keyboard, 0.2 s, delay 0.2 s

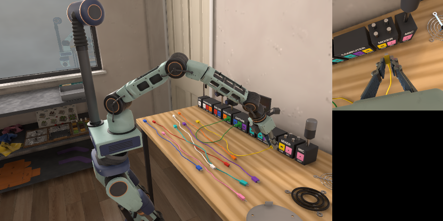R 473 607 1034, 47 86 19, 37 0 -93, 18. Base. Camera 685, -2 36 93, 100 6 0

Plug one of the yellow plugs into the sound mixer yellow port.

> d5 f7 w4 x18
